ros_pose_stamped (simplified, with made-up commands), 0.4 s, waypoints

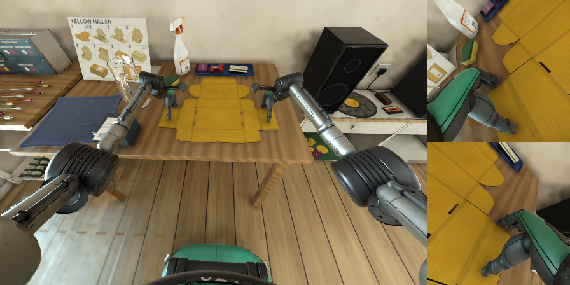R 707 -205 776, -7 -5 -100, 100 1 -7, 96, tips 15 -9 124, 21 101 126, 4 103 125, -12 104 122, -28 101 104. L 708 232 772, -7 5 -100, -100 0 7, 96, tips 15 9 124, 21 -102 126, 4 -103 125, -12 -104 122, -28 -102 104. Base. Head 3 43. Camera 148 4 1260, 61 4 -79, 5 -100 -1
right_pose: {position: {x: 0.7073, y: -0.2049, z: 0.7762}, orientation: {x: -0.703, y: -0.710, z: 0.043, w: 0.006}}
right_gripper: {position: 0.0960}
right_thumb: {thumb_x: 0.0148, thumb_y: -0.0093, thumb_z: 0.1238}
right_index: {index_x: 0.0210, index_y: 0.1013, index_z: 0.1257}
right_middle: {middle_x: 0.0040, middle_y: 0.1027, middle_z: 0.1253}
right_ring: {ring_x: -0.0125, ring_y: 0.1037, ring_z: 0.1217}
right_little: {little_x: -0.0279, little_y: 0.1007, little_z: 0.1043}
left_pose: {position: {x: 0.7080, y: 0.2317, z: 0.7718}, orientation: {x: 0.707, y: -0.705, z: -0.043, w: 0.005}}
left_gripper: {position: 0.0960}
left_thumb: {thumb_x: 0.0150, thumb_y: 0.0093, thumb_z: 0.1238}
left_index: {index_x: 0.0211, index_y: -0.1016, index_z: 0.1256}
left_middle: {middle_x: 0.0040, middle_y: -0.1026, middle_z: 0.1253}
left_ring: {ring_x: -0.0124, ring_y: -0.1036, ring_z: 0.1216}
left_little: {little_x: -0.0281, little_y: -0.1017, little_z: 0.1038}
base: {forward: 0.0000, left: 0.0000, turn_left: 0.000}
head: {pan: 0.050, tilt: 0.757}

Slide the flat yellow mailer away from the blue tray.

right_pose: {position: {x: 0.6839, y: -0.2048, z: 0.7688}, orientation: {x: -0.703, y: -0.710, z: 0.043, w: 0.006}}
right_thumb: {thumb_x: 0.0150, thumb_y: -0.0088, thumb_z: 0.1244}
right_index: {index_x: 0.0211, index_y: 0.1024, index_z: 0.1255}
right_ring: {ring_x: -0.0126, ring_y: 0.1037, ring_z: 0.1216}
right_little: {little_x: -0.0282, little_y: 0.1027, little_z: 0.1038}
left_pose: {position: {x: 0.6835, y: 0.2332, z: 0.7650}, orientation: {x: 0.708, y: -0.705, z: -0.043, w: 0.005}}
left_thumb: {thumb_x: 0.0152, thumb_y: 0.0088, thumb_z: 0.1244}
left_index: {index_x: 0.0210, index_y: -0.1024, index_z: 0.1254}
left_middle: {middle_x: 0.0040, middle_y: -0.1027, middle_z: 0.1252}
left_ring: {ring_x: -0.0125, ring_y: -0.1037, ring_z: 0.1216}
left_little: {little_x: -0.0281, little_y: -0.1018, little_z: 0.1040}
base: {forward: 0.0000, left: 0.0003, turn_left: 0.000}
